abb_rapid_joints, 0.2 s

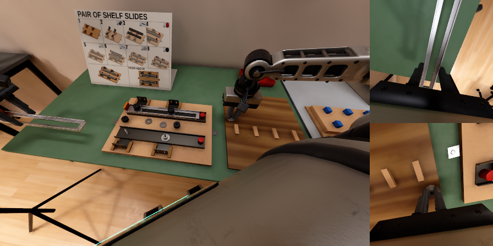R joints 94 85 -108 130 -99 79 -102, 307 -330 10, 0 0 -100, 54 84 0, 15. L joints 97 44 -104 63 99 -85 76, 555 344 77, 0 0 -100, -84 54 0, 38. Torso joints 385. Base. Head -25 54. Camera 106 -30 392, 53 -24 -81, -42 -91 0
T_ROB_R: MoveAbsJ [93.6,84.9,-108.3,129.5,-99.3,78.6,-101.8], vmax, fine, tool0;
T_ROB_R: g_MoveTo 14.8;
T_ROB_L: MoveAbsJ [97.4,44.2,-103.5,63.5,98.5,-84.7,75.7], vmax, fine, tool0;
T_ROB_L: g_MoveTo 38.2;
Set_torso [384.6];
Set_base [0.0,0.0,0.0];
Set_head [-24.8,54.4];

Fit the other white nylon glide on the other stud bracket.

T_ROB_R: MoveAbsJ [94.3,85.2,-107.5,129.9,-98.3,79.8,-101.9], vmax, fine, tool0;
T_ROB_R: g_MoveTo 12.2;
T_ROB_L: MoveAbsJ [97.5,44.2,-103.5,63.5,98.6,-84.8,75.7], vmax, fine, tool0;
T_ROB_L: g_MoveTo 29.8;
Set_base [-0.1,0.0,0.0];
Set_head [-24.7,54.4];
